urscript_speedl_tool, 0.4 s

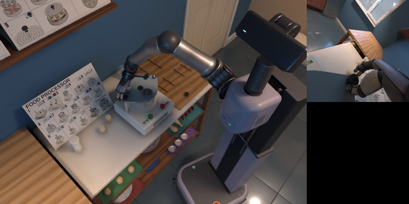R -147 1041 821, -1 100 0, -61 -1 -80, 35, tips 13 15 105, 20 62 105, 5 63 106, -8 34 55. Base. Camera 1257, 0 80 61, 100 0 0

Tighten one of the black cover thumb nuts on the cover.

speedl(in_tool([0.001, 0.000, 0.001, 0.00, 0.00, -1.99]), a=5)
rq_move(145)
set_thumb([0.000, 0.000, 0.000])
set_index([0.000, 0.000, 0.000])
set_middle([0.000, 0.000, 0.000])
set_ring([0.000, 0.000, 0.000])
set_base([0.000, 0.000, 0.000])
